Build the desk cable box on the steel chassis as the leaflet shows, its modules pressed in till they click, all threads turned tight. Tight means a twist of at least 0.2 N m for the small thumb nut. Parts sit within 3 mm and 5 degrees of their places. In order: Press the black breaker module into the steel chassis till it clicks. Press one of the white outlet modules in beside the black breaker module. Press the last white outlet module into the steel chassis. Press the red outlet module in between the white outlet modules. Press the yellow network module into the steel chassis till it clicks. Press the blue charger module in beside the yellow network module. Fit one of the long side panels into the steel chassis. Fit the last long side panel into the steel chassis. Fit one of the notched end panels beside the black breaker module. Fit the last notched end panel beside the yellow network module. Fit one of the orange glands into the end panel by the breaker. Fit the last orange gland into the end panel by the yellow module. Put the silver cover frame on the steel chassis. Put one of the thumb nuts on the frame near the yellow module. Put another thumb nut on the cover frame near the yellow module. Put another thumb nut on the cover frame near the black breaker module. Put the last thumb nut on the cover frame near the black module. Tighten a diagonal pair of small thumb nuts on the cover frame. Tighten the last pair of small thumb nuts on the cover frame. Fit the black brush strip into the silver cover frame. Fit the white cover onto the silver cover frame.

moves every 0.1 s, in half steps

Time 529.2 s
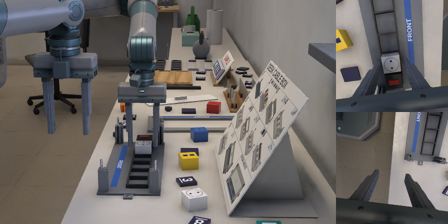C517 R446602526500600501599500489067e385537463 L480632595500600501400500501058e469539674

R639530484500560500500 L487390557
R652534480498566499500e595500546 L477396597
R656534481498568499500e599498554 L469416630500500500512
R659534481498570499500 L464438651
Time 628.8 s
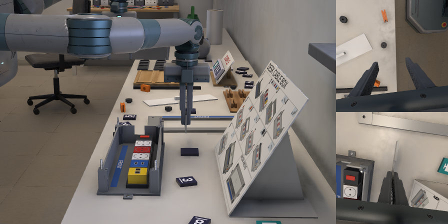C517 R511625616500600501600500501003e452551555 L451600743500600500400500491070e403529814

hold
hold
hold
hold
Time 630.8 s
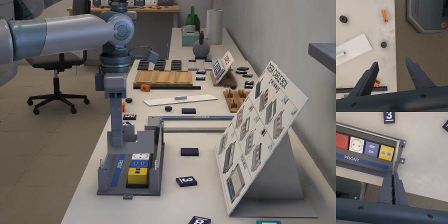C517 R468614535500600501506501400003e391549500 L451600744500600500400500491070e403529814

R486544475498524499500
R494530491498512499500
hold
hold
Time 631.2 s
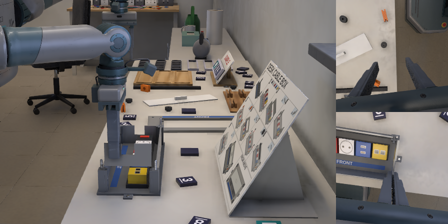C517 R467619533500600500498500400003e389550499 L451601744500600500400500491070e403529814

hold
R499498502
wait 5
R498498503
R499498504
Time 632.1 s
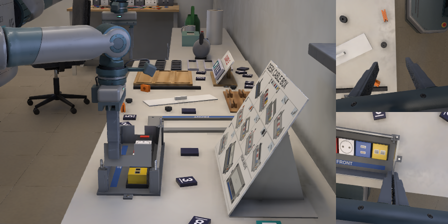C517 R467619533500600500498500400003e389550499 L451601744500600500400500491070e403529814

hold
hold
hold
R499504502
R499512502
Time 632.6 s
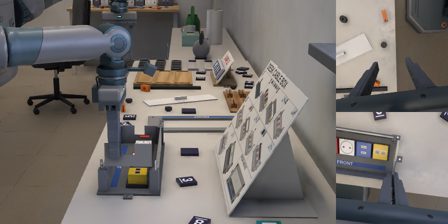C517 R467619534500600500498500400003e389550499 L451601744500600500400500491070e403529814

R499518502
R499518502
R497512500
R497506500
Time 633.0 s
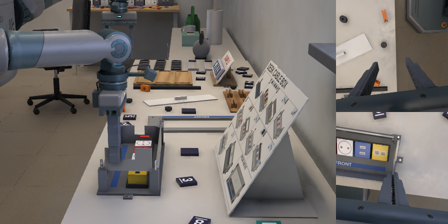C517 R467622534500600500498500400003e389551499 L451601744500600500400500491070e403529814

hold
hold
hold
R500510500
R500524500
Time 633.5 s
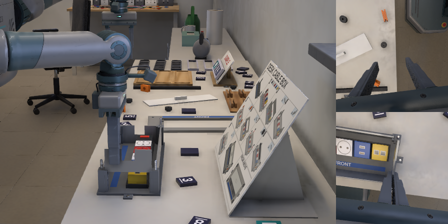C517 R467623534500600500498500400003e389552499 L451601744500600500400500491070e403529814

R499540502
R497550500
R497550500
R497546500
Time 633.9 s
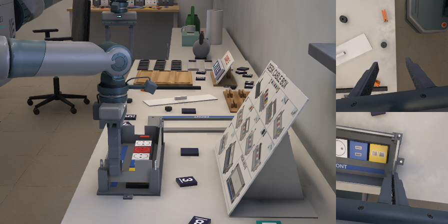C517 R467630534500600500498500400003e389553500 L451601744500600500400500491070e403529814

R497536500
R499524502
hold
R499504502
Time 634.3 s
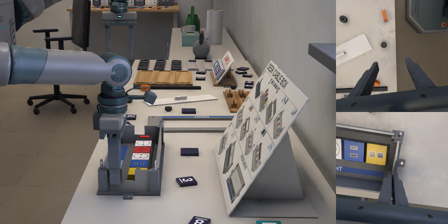C517 R467635534500600500498500400003e390555500 L451601744500600500400500491070e403529814

hold
hold
hold
R499498502500500500510
R499498502500500500509
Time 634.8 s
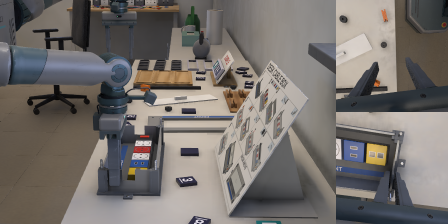C517 R467635534500600500498500400013e390555500 L451601744500600500400500491070e403529814

hold
hold
hold
hold
R497470500 L513516529500482500466
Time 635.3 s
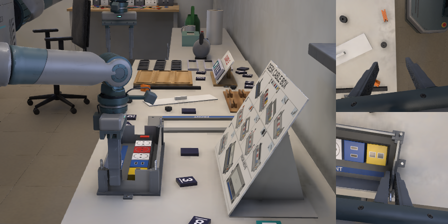C517 R467635534500600500498500400012e390555500 L451601744500600500400500491070e403529814

R497440500 L531536559500464500500
R497408500 L549556589500444500500
R497390505 L558568608500434500500
R488382523e502466501 L564572617501428498500e477538518
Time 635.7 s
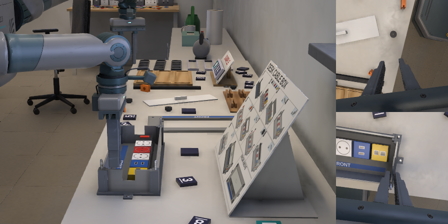C517 R467622534501600500498500400012e389552499 L459609757499600499407499463036e400534817

R475384549e507464505 L566574621501428498500e482534514
R457404580e511468505 L564572617501430498500e491528509
R445430608499500502540e517472507 L558566608501434498500
R436452624499500502540e526476511 L548554588502446497500
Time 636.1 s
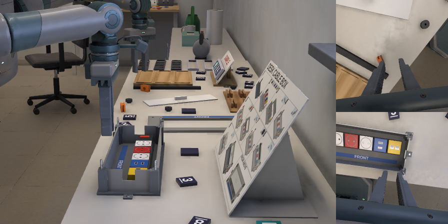C517 R462608544501600500498500400024e389547500 L468619773499600499425499434036e398539819

R433464632500500503540e538482515 L537540566502458497500
R434470627500500503518e547478521 L524524542502474497500
R438474618 L513512524501486498500
R449478599 L503506512
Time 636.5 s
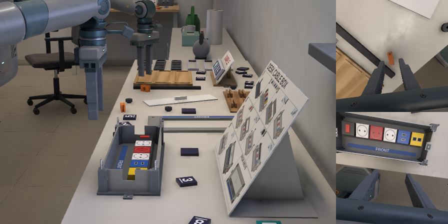C517 R452602566501600499498499400070e395544502 L473625782500600500439500421036e398541819

R459482579 L501500506
R474488550
hold
hold
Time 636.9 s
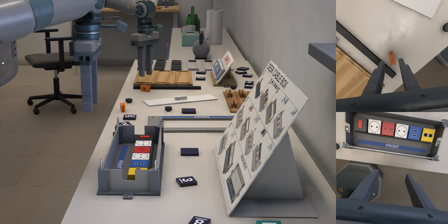C517 R448600574500600499498499400070e400542505 L473625782500600500439500421036e398542819

L498498499
R497500500
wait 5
R497500498
hold
hold
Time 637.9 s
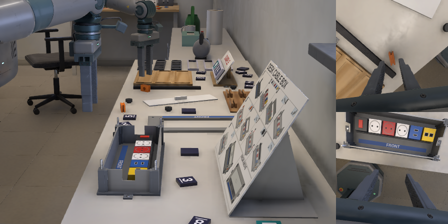C517 R448601574500600500498500400070e400542505 L473625782500600500439500421036e398542819

R498498499
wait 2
L497532500500496500500
L496564502500492500500
L496584502
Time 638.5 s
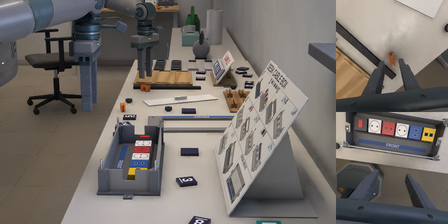C517 R448601574500600500498500400070e400542505 L473629782500600500440500420036e399543819

L497576500
L497550500e512522497
L498526499e506516499
Le503510500
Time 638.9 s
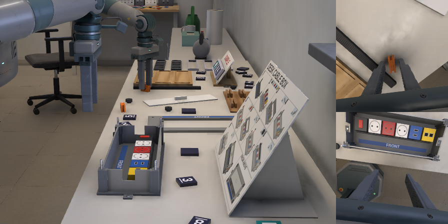C517 R448601574500600500498500400070e400542505 L473639782500600500442500419036e400546819

hold
hold
L498498499500500500464
hold
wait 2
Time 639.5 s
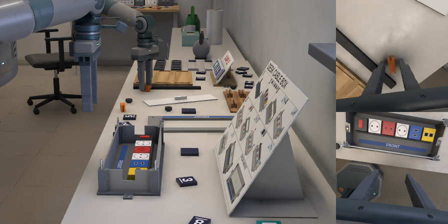C517 R448601574500600500498500400070e400542505 L473639782500600500442500419036e400547819

hold
hold
hold
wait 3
L497474500
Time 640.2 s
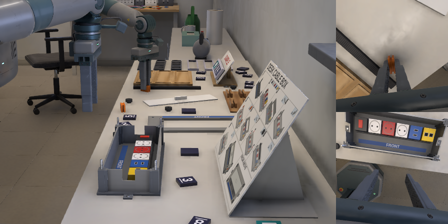C517 R448601574500600500498500400070e400542505 L473639782500600500442500419015e400547819

L499448494
L500418466500494500500
L500404428502488501500
L500420382502484501500
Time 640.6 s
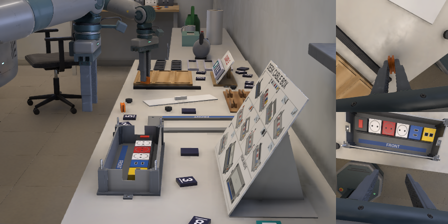C517 R447601575500600500498500400070e400542505 L473628776500600500445500417015e400544819

L504444350502484501500e583458453
L503468330500482500500e600460439
L505478321500482500500e607458429
L501482319498482499500e610462419
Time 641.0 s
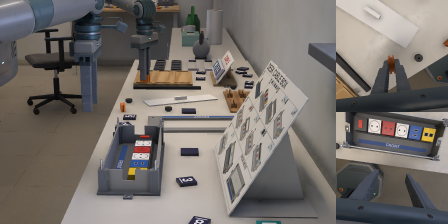C517 R448601574500600500498500400070e400542505 L474622754500600501452501412015e414538810

L501484319497482500500e613466407
L501484316497482500500e614468395
L503484317497482500500e613470384
L503484317498482499500e608472373
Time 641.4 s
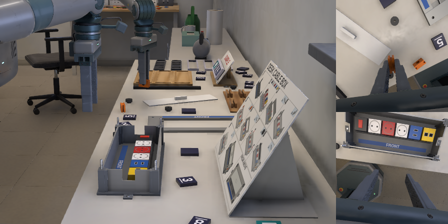C517 R448601574500600500498500400070e400541505 L475620721500600501462501407015e432532795

L503484317498482499500e602476364
L503484317498482499500e595478357
L504484319498482499500e587482351
L503484320498482499500e577484344
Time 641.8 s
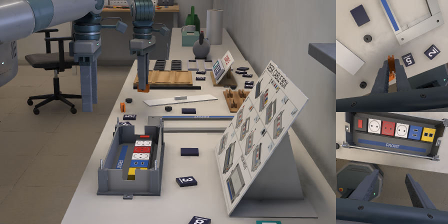C517 R448601574500600500498500400070e400542505 L476617692500600501472501404015e447527772

L503486320498482499500e568488340
L501486319498482499500e557488334
L501484319498482499500
L503484320498482499500
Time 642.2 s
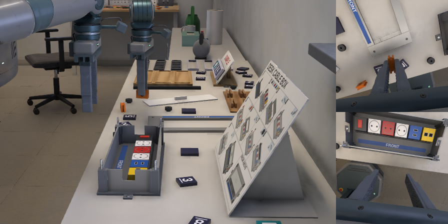C517 R448601574500600500498500400070e400542505 L476616667500600501480501402015e457525746

L503484320498482499500
L503484320498482499500
L502488322498482499500
L503502330498484499500
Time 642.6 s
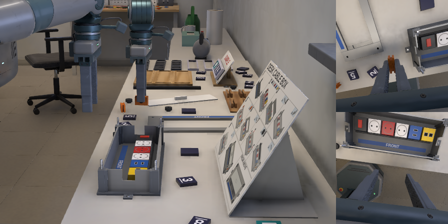C517 R448601574500600500498500400070e400542505 L477613635499600501491501400015e460526719

L502522349498484499500
L501540392498488499500
L500550438497490498500
L500544476
